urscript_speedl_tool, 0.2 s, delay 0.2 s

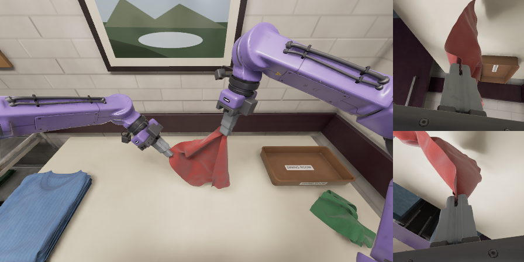R 88 281 308, -16 98 -7, 74 17 65, 2. L -99 398 315, 64 74 -21, 29 2 96, 2. Base. Head 0 43. Camera 688, 0 68 73, 100 0 0

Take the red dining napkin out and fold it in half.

speedl(in_tool([-0.014, 0.005, 0.038, 0.07, 0.18, -0.03]), a=5) # right
rq_move(241) # right
speedl(in_tool([0.019, -0.028, -0.069, -0.17, 0.60, -0.21]), a=5) # left
rq_move(254) # left
set_base([0.000, 0.000, 0.00])
set_head([0.00, 0.00])
